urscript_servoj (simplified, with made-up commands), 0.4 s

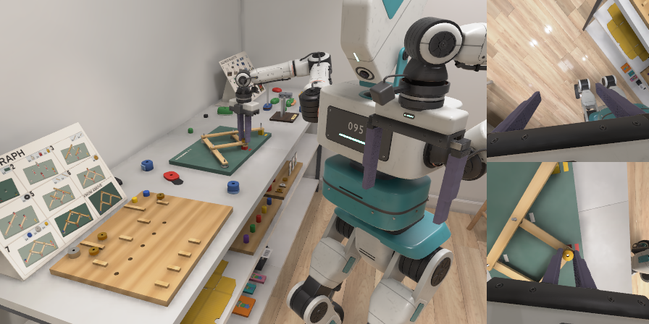R joints 74 142 -89 102 -79 79 126, 38 -654 846, 0 0 -100, -23 97 0, 24. L joints -9 138 37 105 -39 94 -143, 349 269 1107, 0 0 -100, 0 -100 0, 128. Torso joints 271. Base. Camera 887 571 1442, -51 -74 -43, -82 57 -2
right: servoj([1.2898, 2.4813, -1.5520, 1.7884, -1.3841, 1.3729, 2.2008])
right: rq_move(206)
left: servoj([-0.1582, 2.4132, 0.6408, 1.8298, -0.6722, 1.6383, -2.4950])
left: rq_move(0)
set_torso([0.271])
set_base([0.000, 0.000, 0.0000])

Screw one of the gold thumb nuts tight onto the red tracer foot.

right: servoj([1.2563, 2.4829, -1.5540, 1.7907, -1.3633, 1.3444, 2.7349])
right: rq_move(254)
